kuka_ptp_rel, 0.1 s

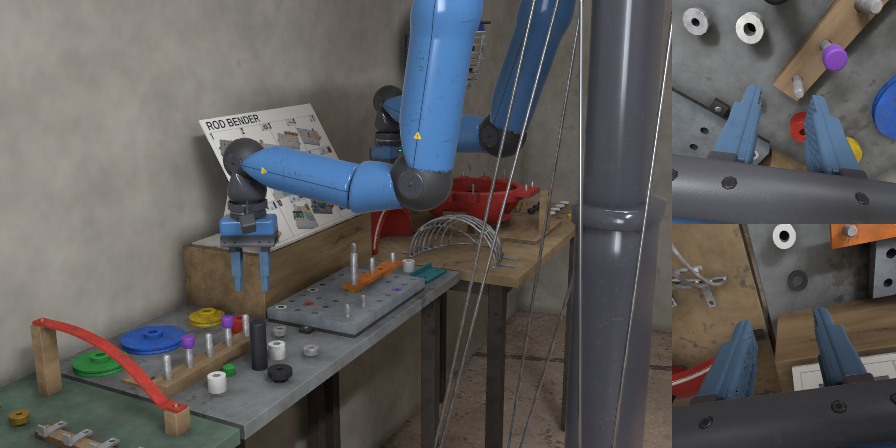R joints 10 12 94 0 -106 -16, 502 -289 181, 0 0 -100, -10 99 0, 48. L joints 11 0 100 1 -100 -69, 431 280 128, 0 -1 -100, 85 53 0, 38. Torso joints 832. Base. Camera -472 1233 546, 58 -78 -23, -80 -59 -2

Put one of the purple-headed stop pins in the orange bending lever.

L: PTP_REL {A1 1.67, A2 1.33, A3 -2.03, A4 -0.15, A5 0.56, A6 -0.56}
